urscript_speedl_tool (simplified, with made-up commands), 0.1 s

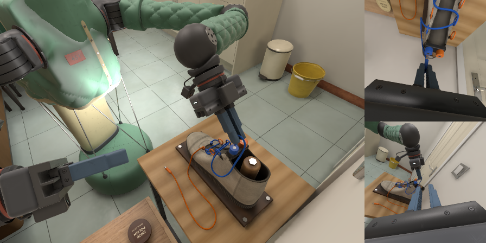R -105 252 164, 88 14 45, 39 -75 -53, 18. L 106 343 272, 42 71 -57, 81 0 59, 6. Camera 582, -3 73 68, 100 4 0

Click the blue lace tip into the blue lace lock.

right: speedl(in_tool([0.000, 0.000, 0.000, 0.00, 0.00, 0.00]), a=5)
right: rq_move(212)
left: speedl(in_tool([0.022, 0.014, 0.020, 0.00, 0.00, 0.00]), a=5)
left: rq_move(255)
